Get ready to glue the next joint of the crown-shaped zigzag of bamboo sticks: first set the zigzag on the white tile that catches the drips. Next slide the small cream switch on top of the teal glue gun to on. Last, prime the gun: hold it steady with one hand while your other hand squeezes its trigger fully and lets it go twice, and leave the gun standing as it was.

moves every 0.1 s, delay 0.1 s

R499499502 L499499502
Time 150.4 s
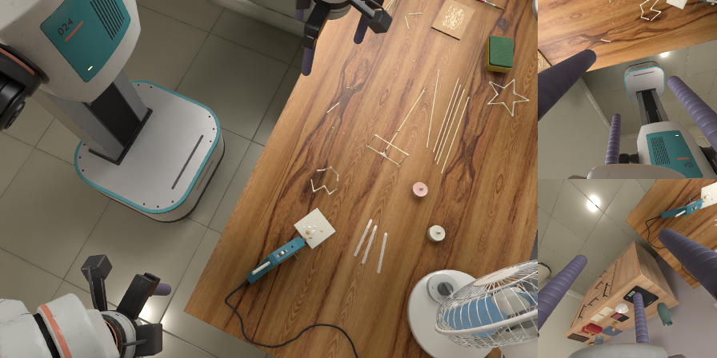C573 R458654244500600500543500590116e367626258 L527655365500600500457500410116e473582448

R502501504500499500500 L498499503
R506504508499496501491 L496499505
R513510516498493503500 L491499509
R521517524498489504484 L486500514
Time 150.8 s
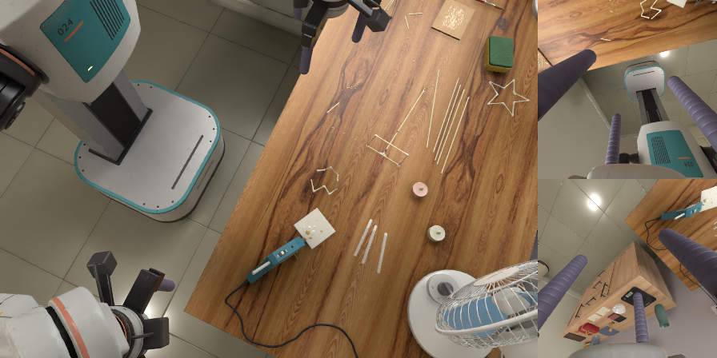C573 R461656246499600499539501592112e369625258 L525655366500600500457500410116e472582449

R527522529497486505500 L483499518
R530525533497484506492 L479499520
R531526534497483506500 L478499520
R531527534498483506492 L481499518e496500520
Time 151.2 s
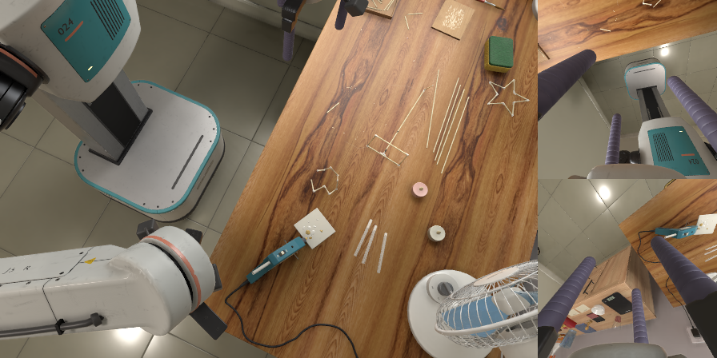C573 R473667259490599494518508598092e381623259 L517655374500600500457500410116e467579457

R531527533498483506500 L486499513e505504518
R532527533497483506493 L491499509e507505512
R532526533497483505500 L495500506e505504506
R532526534497483505492
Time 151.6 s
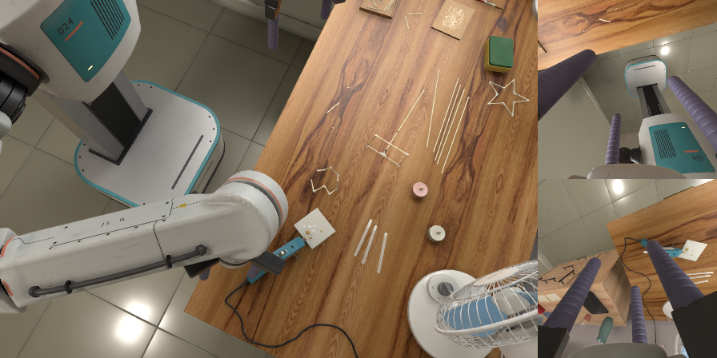C573 R487679273483597486490512599078e399622264 L512655379500600500457500410116e466580465

R532525533497483505500
R532526533497483505492
R532526533498483506500
R532526532497483506492
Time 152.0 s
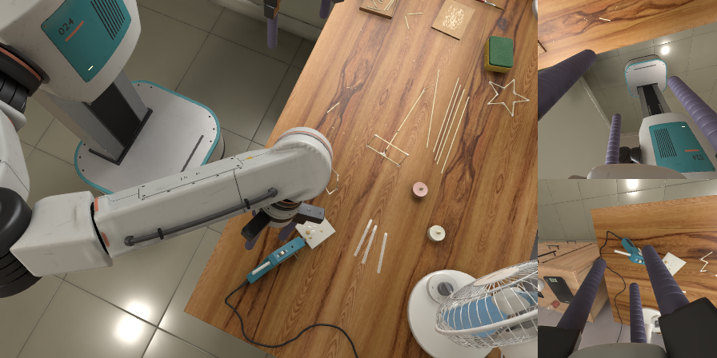C573 R502692288478595477464514592062e419623273 L512655379500600500457500410116e466580466

R532526532497483505500
R532526532497484505493
R532526532497483505500
R533526532497483505492
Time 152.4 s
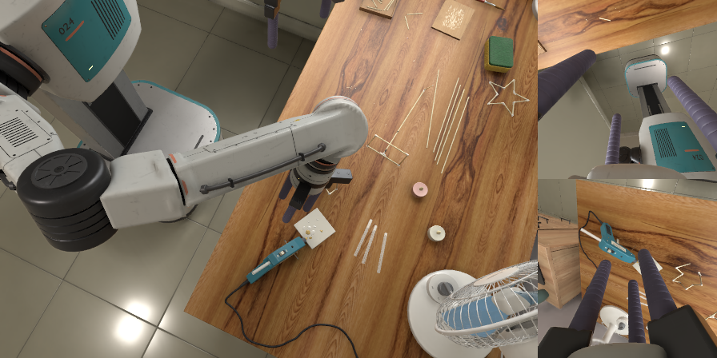C573 R517704302476591467440513579047e439627287 L512655379500600500457500410116e466580466

R533526532497483505500
R533525531497483506492
R533525531497483506500
R533525531497483505492
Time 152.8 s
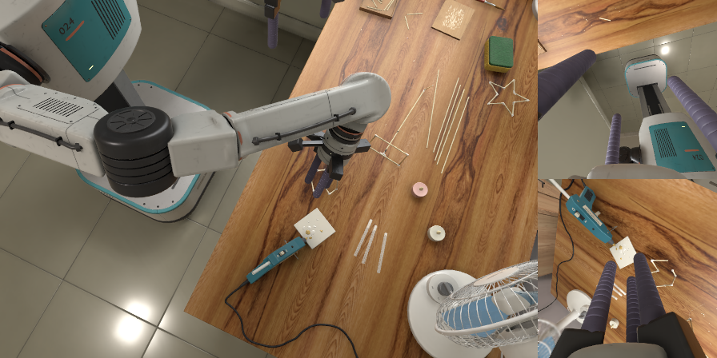C573 R532716316477587457421509560032e455636307 L512655379500600500457500410116e466580466

R530523528497484504500
R526520523498486503500
R522516519498489503500
R516511513498492502500
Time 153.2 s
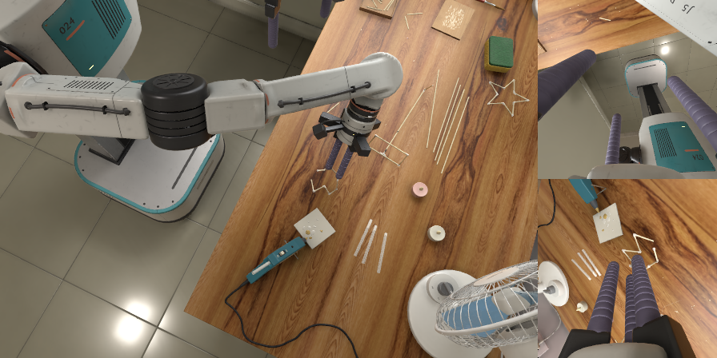C573 R545727329481584449409503541024e465649330 L512655380500600500457500410116e466580466

R510507508499494501500
R504502502
hold
hold
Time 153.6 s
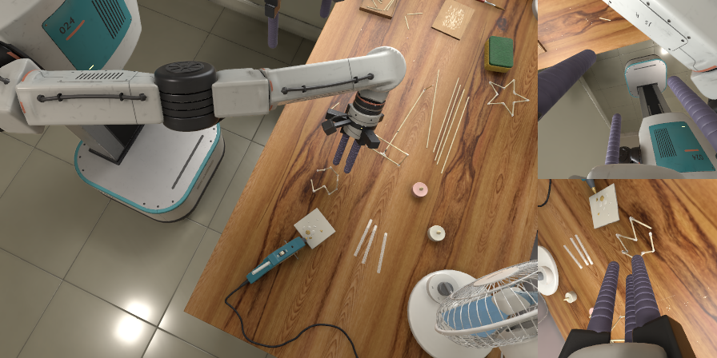C573 R549730332482583447406502534024e467657341 L512655379500600500457500410116e466580466

hold
hold
hold
R497498499 L498498500
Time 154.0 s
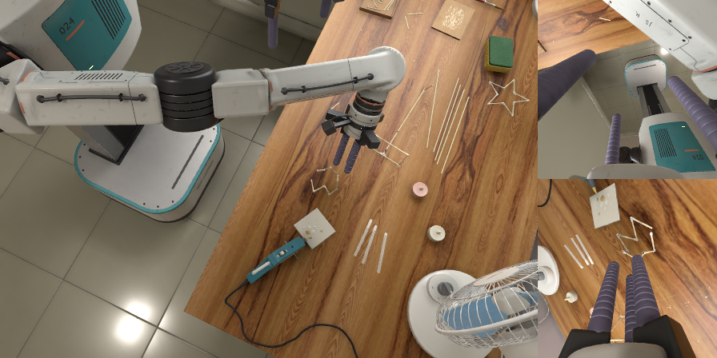C573 R549730332483583447406502534024e467657341 L512655379500600500457500410116e466580466

R496497499 L497498499
hold
hold
L499499500
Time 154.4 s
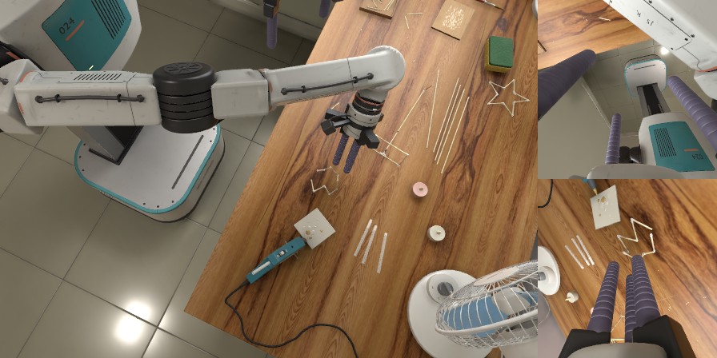C573 R549729332483583447406502534024e467656340 L512655379500600500457500410116e466580466

hold
R497501498
R497504496500499500500
R497508493
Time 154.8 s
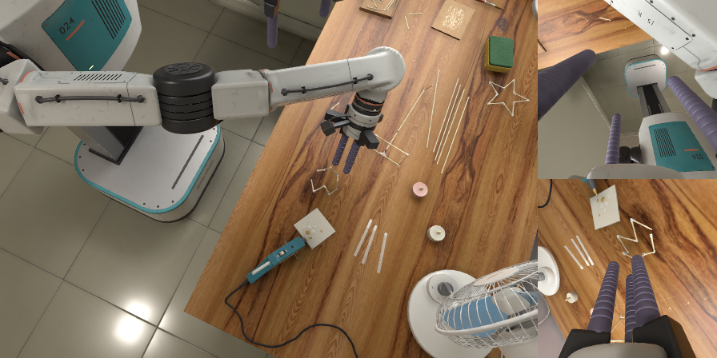C573 R549730332483583447406502534024e467656340 L512655379500600500457500410116e466580466

R495513490
R494516488
R495516488
R495513490
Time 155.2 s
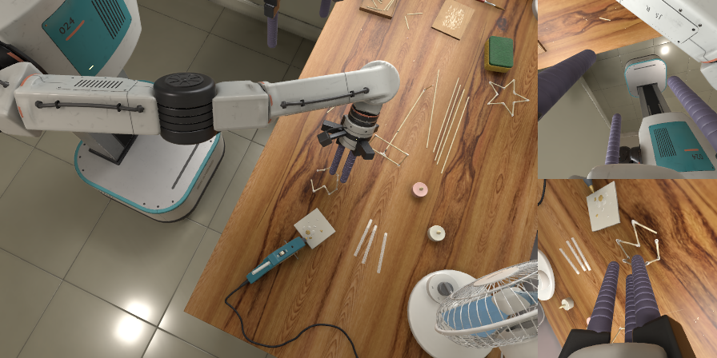C573 R548736327483583447406502534024e466658336 L512655379500600500457500410116e466580466

R496509494
R497505496
hold
hold
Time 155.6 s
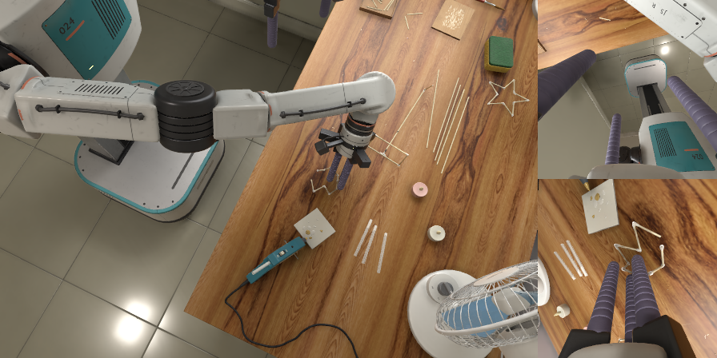C573 R547740325483583447406502534024e466660333 L512655379500600500457500410116e466580466

R498499499500499500476
hold
hold
hold
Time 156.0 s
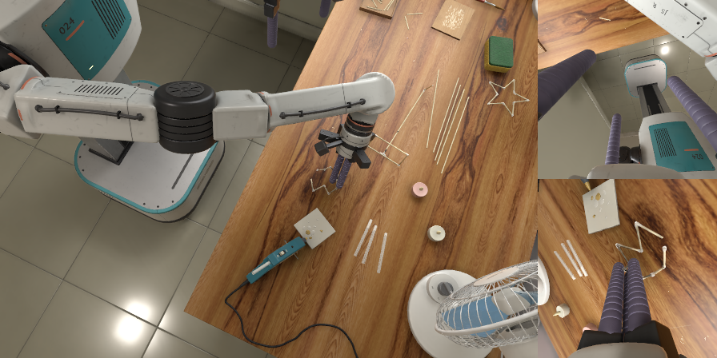C573 R547740325483583447406502533009e466660332 L512655379500600500457500410116e466580466

hold
hold
R498495499
R498492496500499499500
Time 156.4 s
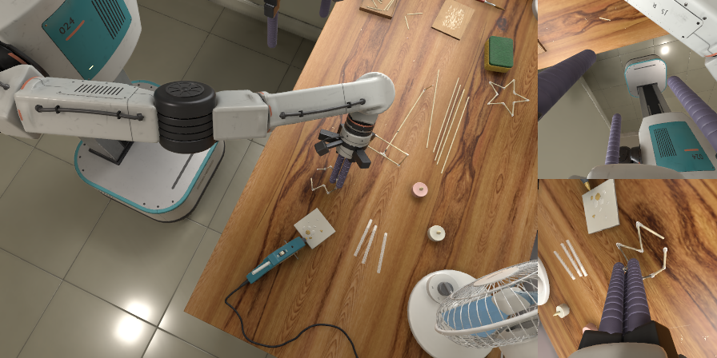C573 R547740325483583447406502533008e466660332 L512655379500600500457500410116e466580466

R496490488500496499500
R494489479500493500500
R492488469500490500500
R490490462500487500500
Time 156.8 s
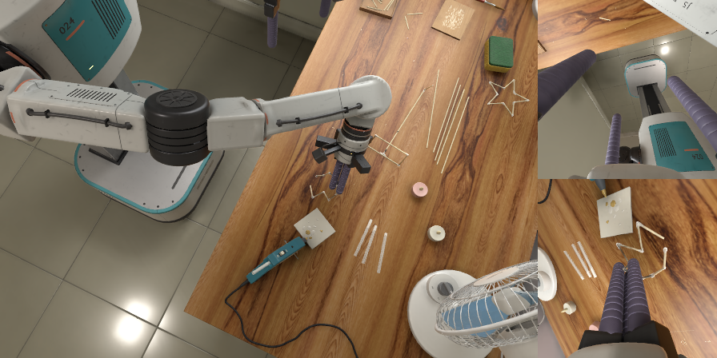C573 R546736318488583445403503525008e465654325 L512655379500600500457500410116e466580466

R489491461501486501500
R490492464500487501500
R493495473500490500500
R496497484500494500500
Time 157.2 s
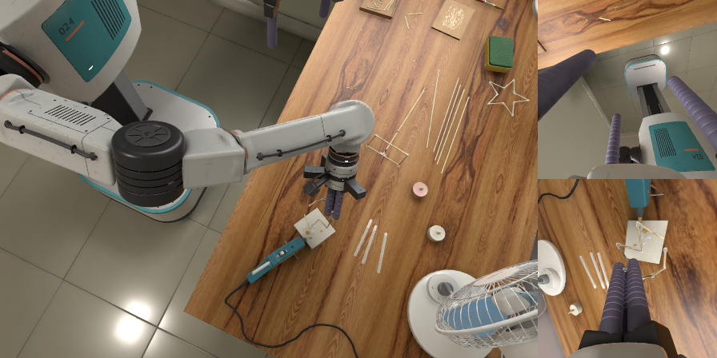C573 R542733302499583444400502505008e457645306 L512654379500600500457500410116e466580466

R498497492500497500500
hold
hold
hold
hold
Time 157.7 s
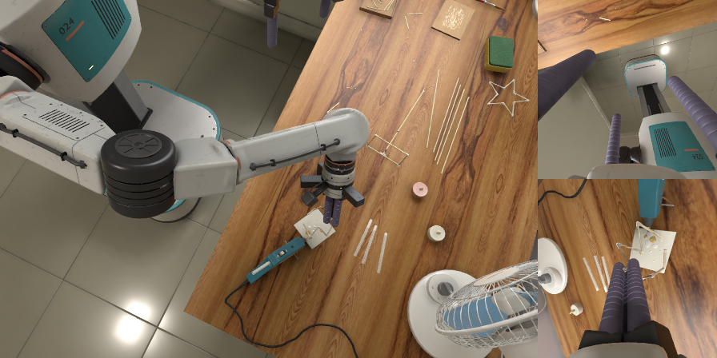C573 R541732299502583444400502501008e454643301 L512655379500600500457500410116e466580466

hold
R499500500
hold
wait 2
R500503499498502499500
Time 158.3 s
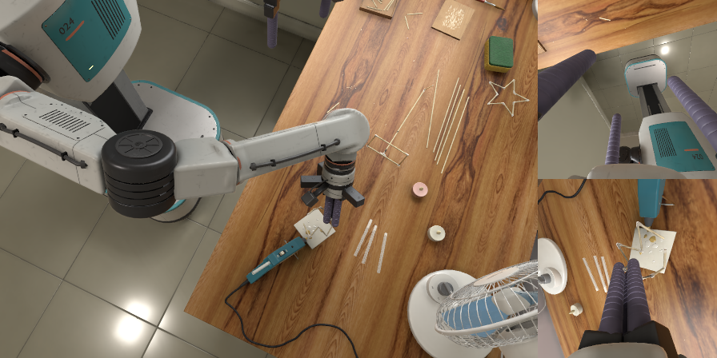C573 R541732299501583444400502501008e454643301 L512655379500600500457500410116e466580466

R500508498497503499500
R500513498497503500500
R500514499498503500500
R499511499
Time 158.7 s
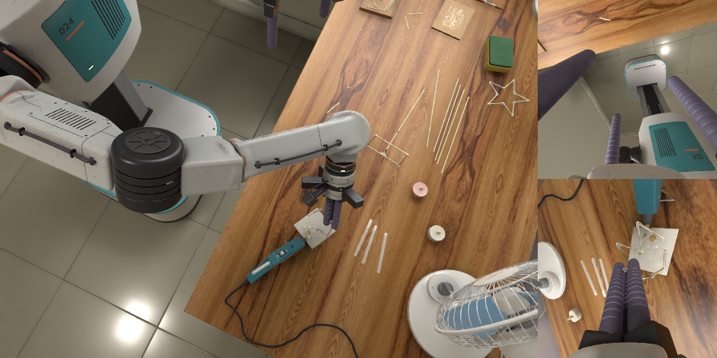C573 R542737298499581441400503505008e456646304 L512655379500600500457500410116e466580466

R499506499500500500515
hold
R498501500
hold
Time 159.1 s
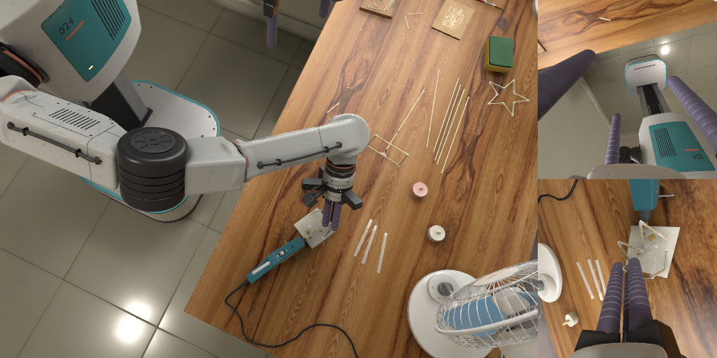C573 R542739298499581441400502505022e457649305 L512654379500600500457500410116e466580466

R499499500
hold
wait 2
R499495502
R497490504500499499506
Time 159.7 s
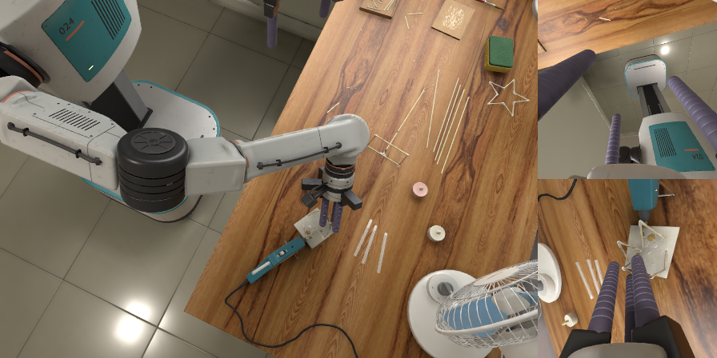C573 R542740298499581441400502505023e457649305 L512654379500600500457500410116e466580466

R491483503499497498500
R484477499498495497517
R478474493498493496500
R475474488497491495500
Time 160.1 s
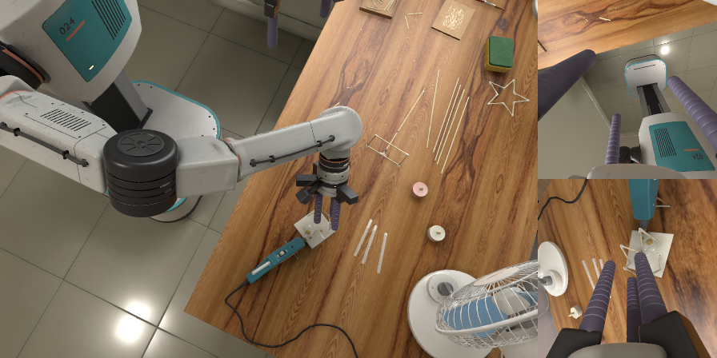C573 R538733299504580440400505501041e454642300 L512655379500600500457500410116e466580466

R473475484497489495513
R473476479496487494500e462480463
R476477476496486493511
R481481476496486493500
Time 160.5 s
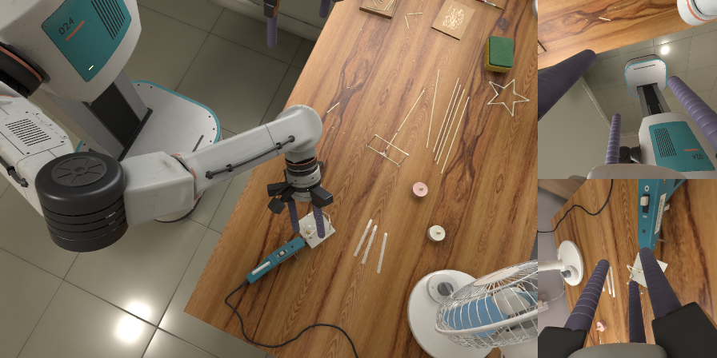C573 R527722292522575438402514483053e438630285 L512654379500600500457500410116e466580466

R487485480497489495503
R492490486498493497500
R497494493498496498500
R498498498
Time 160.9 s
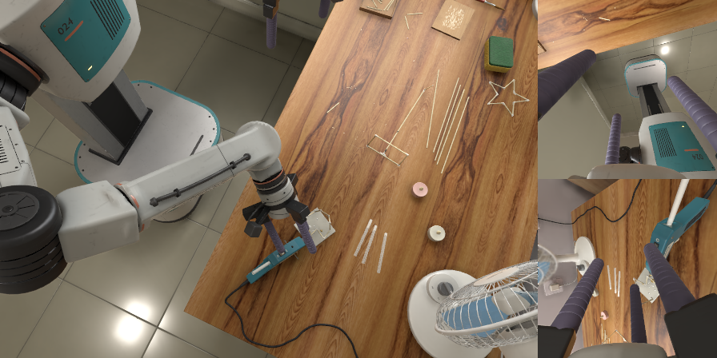C573 R521715283538570440408521466069e423626274 L512654379500600500457500410116e466580466

hold
R499499500
hold
R499502500
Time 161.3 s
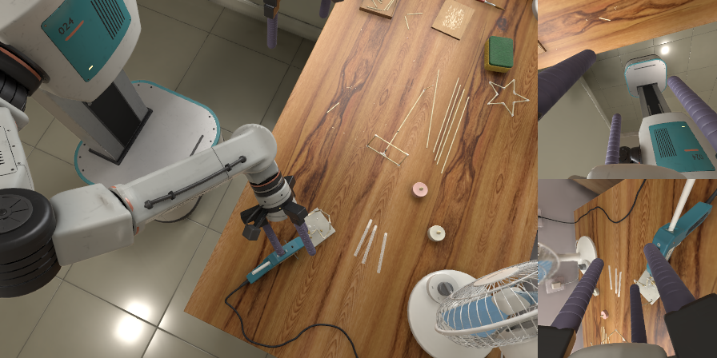C573 R521715282540569440409521464069e422626273 L512655379500600500457500410116e466580466

R500506500
R500509500
R500509500
R500508501
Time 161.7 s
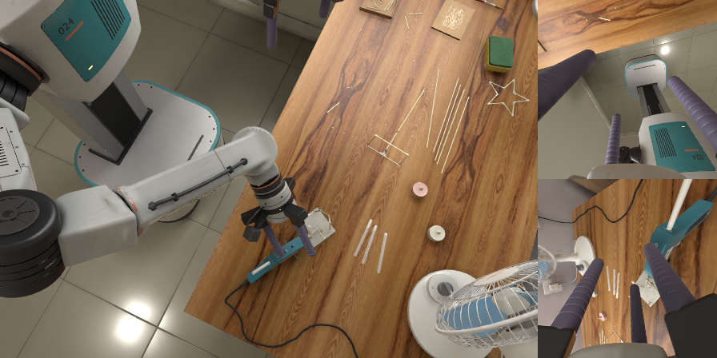C573 R521718282539569440409521465069e423627273 L512655379500600500457500410116e466580466

R501509501
R502512502
R502513502
R500513501
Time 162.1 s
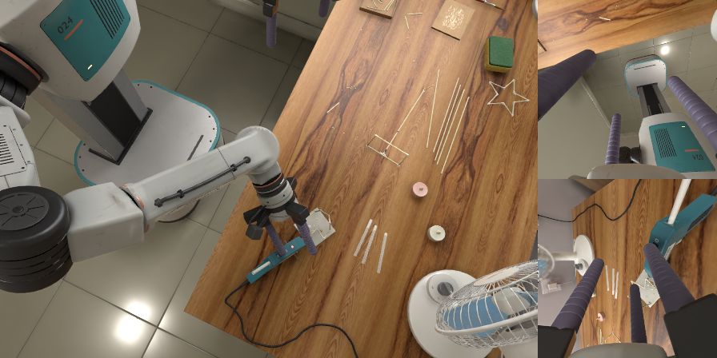C573 R522720283540569439409520464069e426628274 L511654380500600500457500410116e466580466

R500514501
R500515501
hold
hold
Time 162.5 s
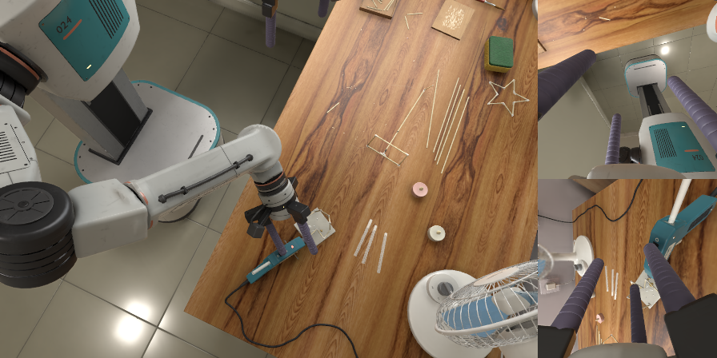C573 R522720283538568437409519464069e427628275 L511654379500600500457500410116e467580466

R498501499 L501503495498501499500e506504502
R496489498 L502507489496502498500e512508506
R495484499 L502513482493503496500e518511507
R492484501501499497500 L501518475490504493500e518510505
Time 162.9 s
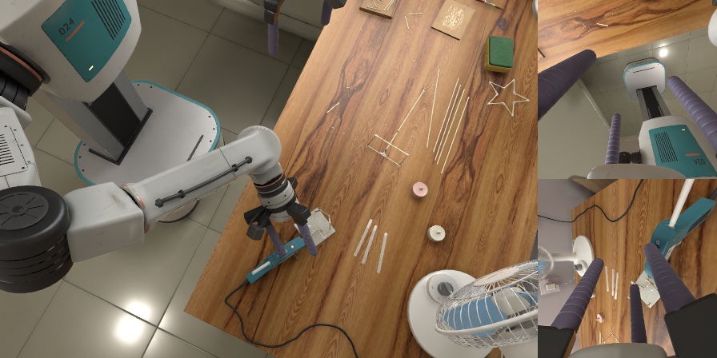C573 R522718282539569439409519464069e425627274 L513657376502600496455497411116e469582467

R483488502499496496500 L502523470487505492500
R474491501498494496500 L504526466486506491500
R466496501497492495500 L505527464485507491500
R462500500496491494500 L505527463485507491500
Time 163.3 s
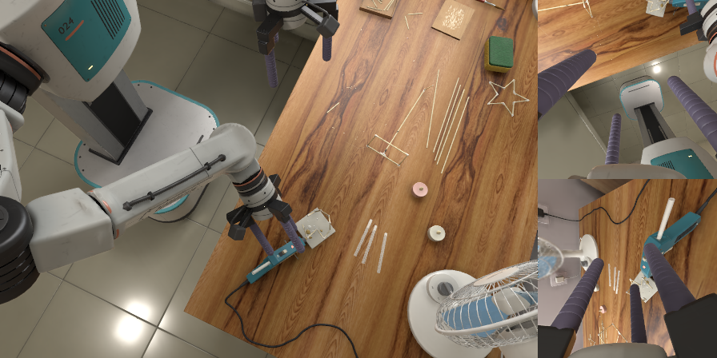C573 R513713283547566441413524457069e416624270 L515668362513597477447487416116e476585468

R463504499496490494500 L505527463485506491500e516510492
R466508498496490494500 L505526464485506490500e515509488
R472512496496490494500 L505525466485506491500e510505483
R477514494496490494500 L504524467486506491500e505500477
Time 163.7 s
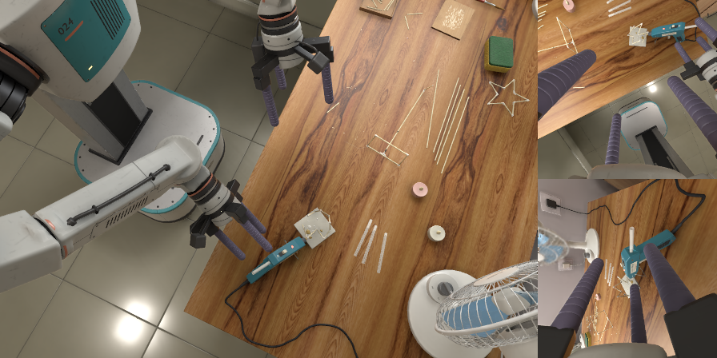C573 R498716282561557446423528443069e399626262 L517680346522587456437478425116e482589464

R483513494496492495500 L503519475489505493500e500498477
R490509495497495497500 L501512483492504495500
R494507497498497498500 L501509488493503496500
R494507497498497498500 L501509489494502497500e487490473
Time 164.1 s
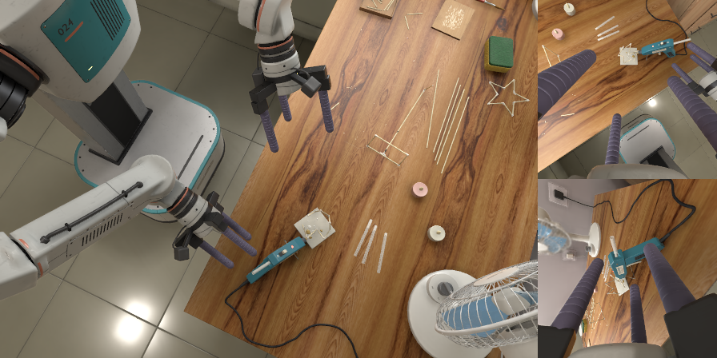C573 R491721279570550450431530434069e388633257 L518688335526577442430474434116e481588455

R494507497498496497500 L501508489495502497500e478486463
R494507496499496497500 L501508488495502497500e469485455
R495506496499497498500 L500508489495502497500e464488451
R496506497499497498500 L500506492496502497500e465494453
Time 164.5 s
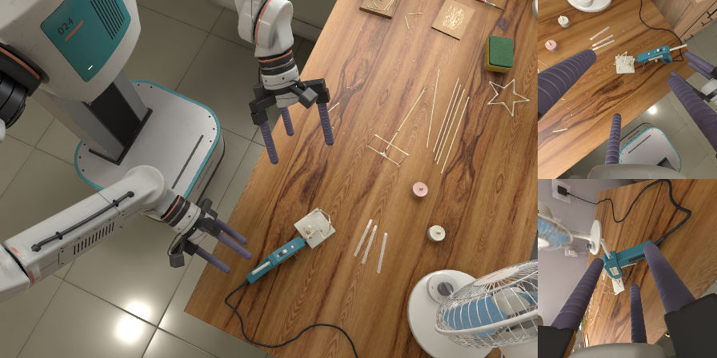C573 R489725277575547453436531430069e383637255 L519692329527571435427472438116e471582440

R497505498499497498500 L501505493496502498500e473499459
R497505498498497498500 L502505492496501498500e483503466
R498505498498497498500 L502506492496501497500e490506472
R497506497499497499500 L501507492496502497500e495508477
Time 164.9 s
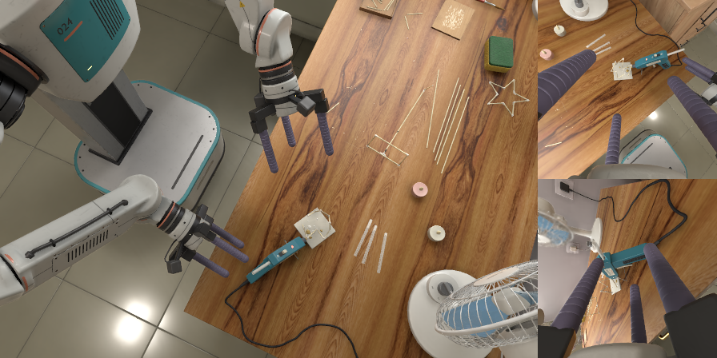C573 R488728276578543456441531426069e379641253 L520695325528567431424471442116e459580423

R496506497499497498500 L500507492496502497500e498509480
R496505498499497498500 L500504494496501498500
L500501498
hold
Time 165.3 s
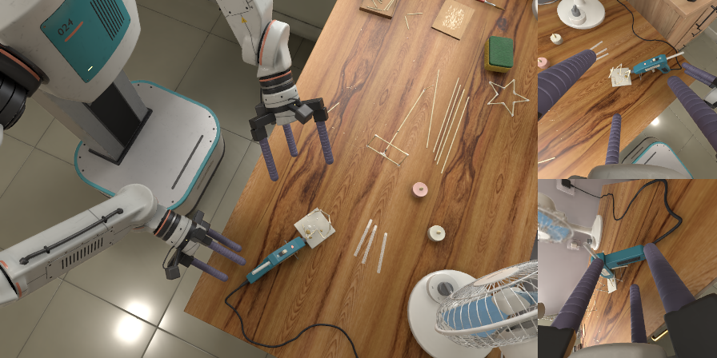C573 R486731274581541458444532423069e374645252 L520698322528562427422470445116e457583414

hold
hold
hold
hold
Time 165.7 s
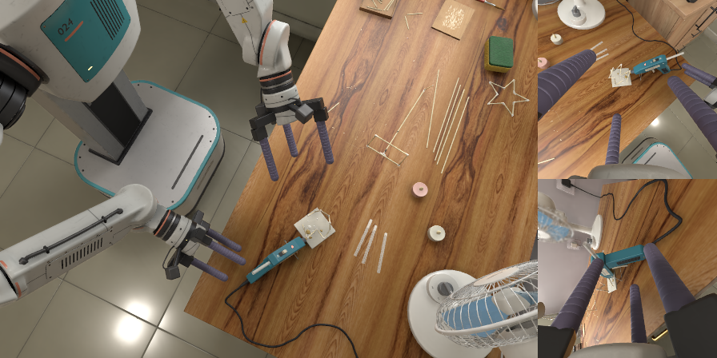C573 R487731275581541458444532423069e374645252 L520698322528562426422470445116e457583414

R500499502 L500499501
L500499502
hold
hold
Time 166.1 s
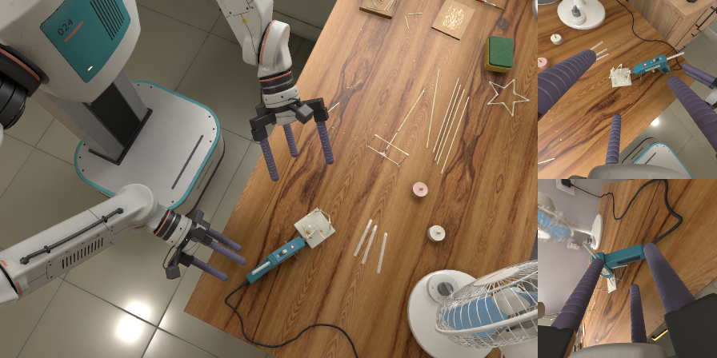C573 R487731275581541458444532423069e374645252 L520698322528562427422470445116e457584414

hold
R504500499
R509503496
R515507493e522496502
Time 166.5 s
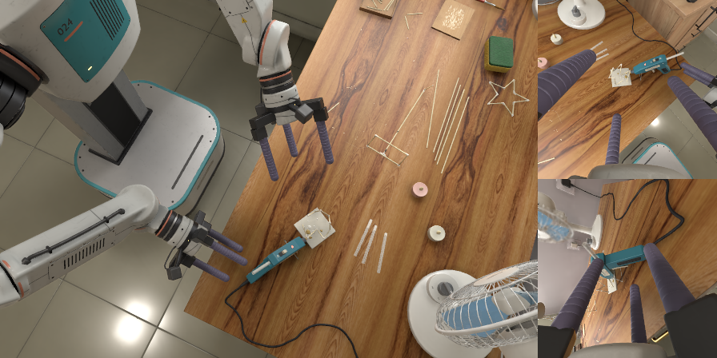C573 R487731274581541458445532423069e375645252 L520698322528562427422470445116e457583414

R520510490e528496503
R523510490e527501503
R521510490500501500495e522504502
R515507494
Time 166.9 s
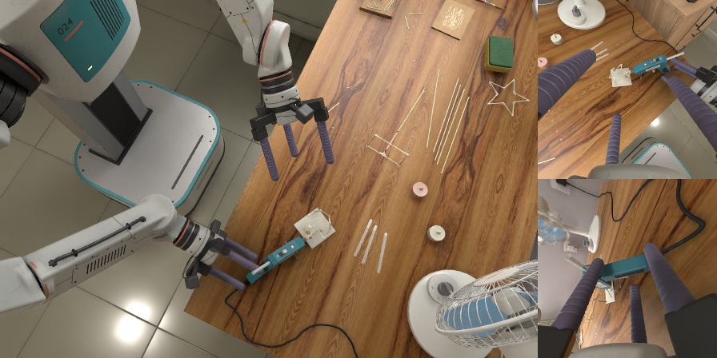C573 R497736269581541458444532423069e385644253 L520698322528562427422470445116e457583414

R510505498
hold
hold
hold
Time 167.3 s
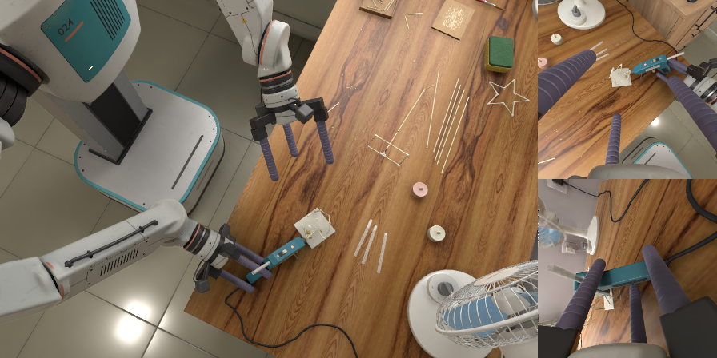C573 R501738268581541458444532424064e391645254 L520698322528562427422470445116e456583414

R500499501499500500460
R500499501499500500460
R500499501500500500490
R499499501500500500490
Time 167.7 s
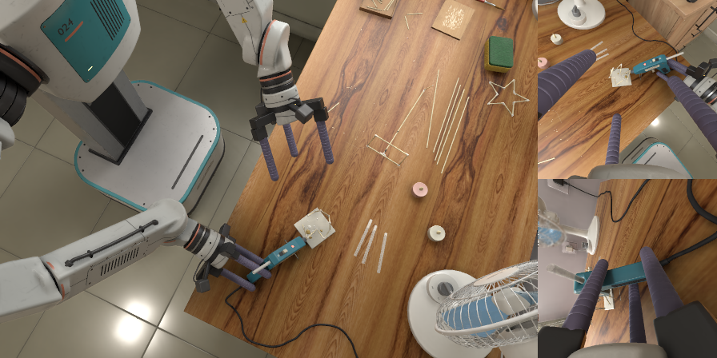C573 R501738268581541458444532423055e391645254 L520698322528562427422470445116e457583414

R499499501500500500490
hold
hold
hold
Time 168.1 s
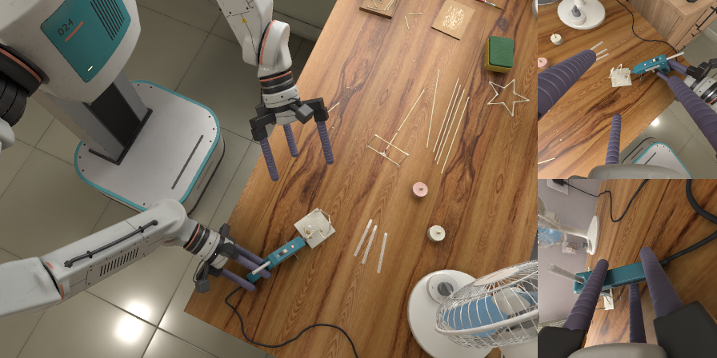C573 R501738268581541458444532424055e391645254 L520698322528562427422470445116e457583414

hold
R498497500 L500503496498501499500e507505495
R496494498 L501507490496502497500e513510489
R495490497 L503513481493503495500e519518481
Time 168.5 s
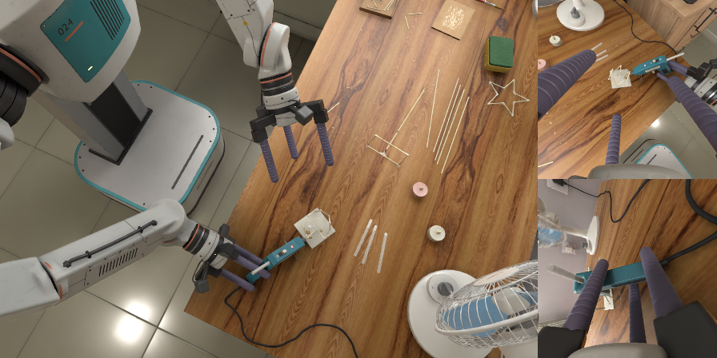C573 R501738268581541458444532424055e390645254 L520699320528560425421470447116e457584413

R494487498 L503518472490504494500e526526477
R499483503 L504521468488505493500e531534474
R505481508 L505522467487505492500e532539475
R510480513499501500500 L504522468488505492500e536542481
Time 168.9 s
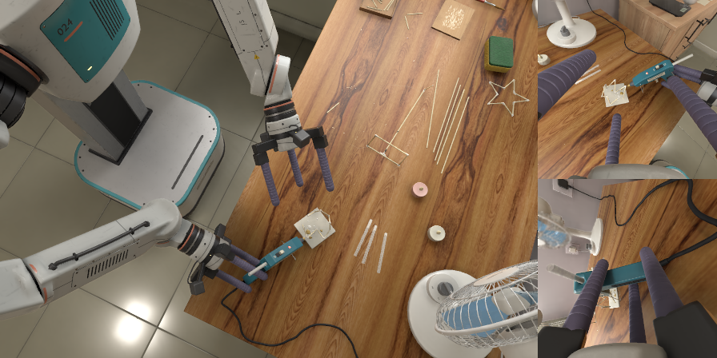C573 R500732267581541458444532424055e385643253 L522707307528545415415471457116e467594405

R513479517 L503520469488505493500e540544490
R512482515 L503515476490504494500e538539498
R508487510 L502510486494503496500e531530504
R504492506 L501503493496501498500e519518505
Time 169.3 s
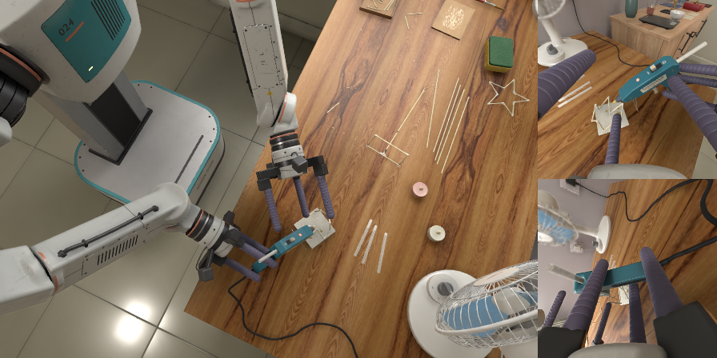C573 R505725273580541457443531424055e391637256 L524716295525530408410473467116e483612400

R500496503
hold
hold
L499499501
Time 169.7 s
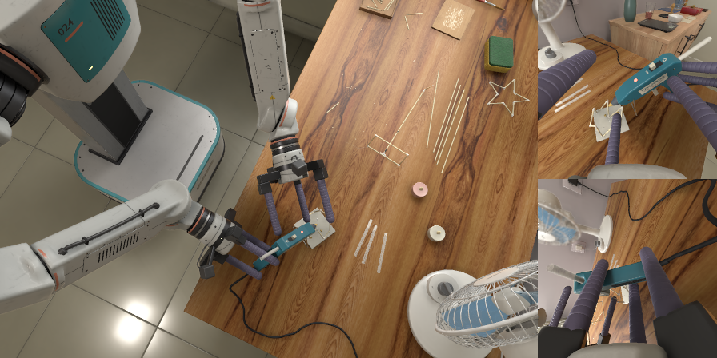C573 R505724274580541457443531424055e392636256 L524717294525527407409474468116e488616401

hold
hold
R500498501
hold
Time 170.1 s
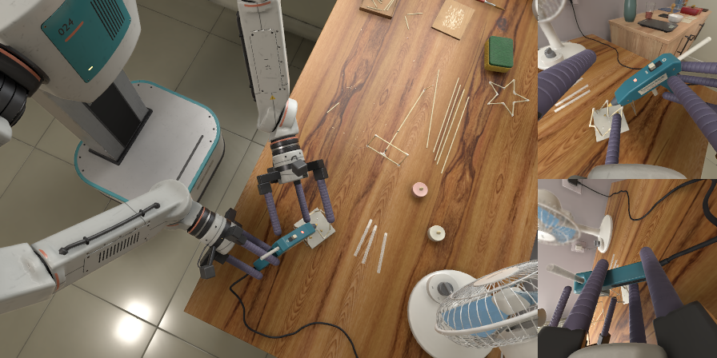C573 R505724274580541457443531424055e392636256 L524717293525527407409473468116e488616401

hold
L501501497e505507500
L503503491500499501500e509512501
L505505484e512517500
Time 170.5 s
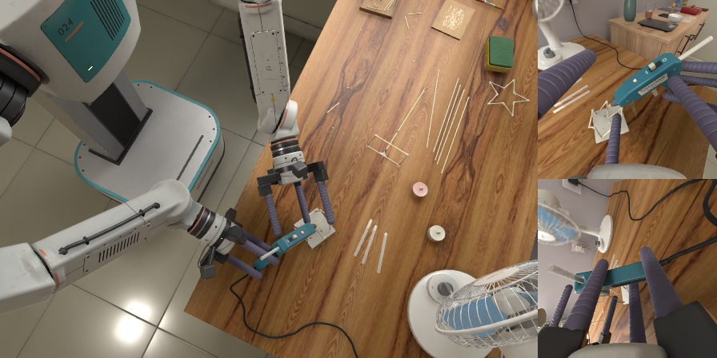C573 R506724274580541457443531424055e392636256 L524717293525527407409473468116e488616401

L506506481500499501500e509519495
L505504485
R500499502 L501501490
R500499503 L497495493499499500500
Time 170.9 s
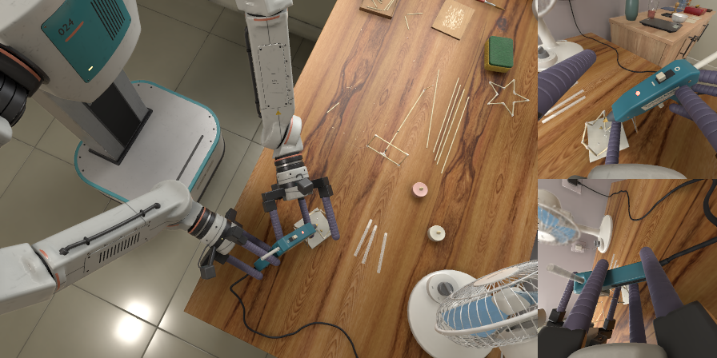C573 R506724274580541457443531424055e392636256 L527720284526528408410472466116e491623400

R500500504500499501500 L493490493497499502500
R500502505500498502500 L491487492496499503500
R500505508500497502500 L491484490495499504500
R500508510500496503500 L491482487493498505500
